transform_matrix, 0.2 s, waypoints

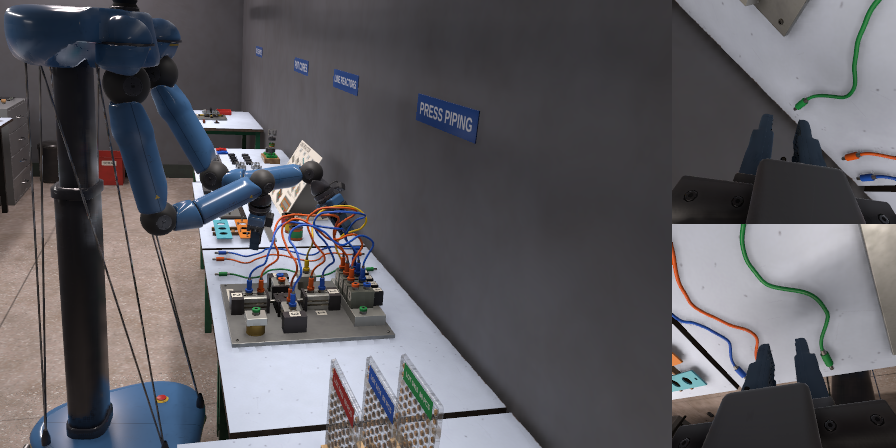R 401 35 908, -8 29 -95, -15 -95 -28, 24. L 693 81 942, 56 -16 -82, -48 74 -47, 24. Base. Camera 472 -1862 1559, 9 95 -29, 100 -7 7
right matrix: 0.986 -0.149 -0.078 0.401 -0.120 -0.948 0.293 0.035 -0.118 -0.280 -0.953 0.908; gripper: 0.024
left matrix: -0.680 -0.479 0.555 0.693 -0.651 0.742 -0.157 0.081 -0.337 -0.469 -0.817 0.942; gripper: 0.024
base: 0.000 0.000 0.000

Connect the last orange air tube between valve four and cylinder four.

right matrix: 0.955 -0.145 -0.260 0.396 -0.073 -0.960 0.269 0.056 -0.289 -0.238 -0.927 0.873
left matrix: -0.684 -0.335 0.648 0.705 -0.489 0.869 -0.067 0.101 -0.541 -0.363 -0.759 0.942
